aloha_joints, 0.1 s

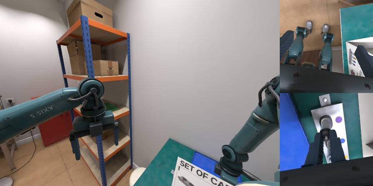R joints -22 127 -50 114 135 -15 135, 207 -532 91, 0 1 -100, -37 93 1, 13. L joints 98 4 -72 84 -83 109 -98, 414 -43 372, 0 0 -100, 0 -100 0, 110. Torso joints 454. Base. Camera 111 -43 632, 86 -45 -24, -47 -88 0
[1.716, 0.078, -1.261, 1.471, -1.453, 1.902, -1.706, 1.00, -0.380, 2.209, -0.876, 1.984, 2.360, -0.267, 2.351, 0.12, 0.454, 0.000, 0.000, 0.000]

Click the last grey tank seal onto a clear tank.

[1.717, 0.080, -1.259, 1.472, -1.451, 1.903, -1.706, 1.00, -0.360, 2.216, -0.889, 1.993, 2.363, -0.272, 2.346, 0.00, 0.453, 0.000, 0.000, 0.000]
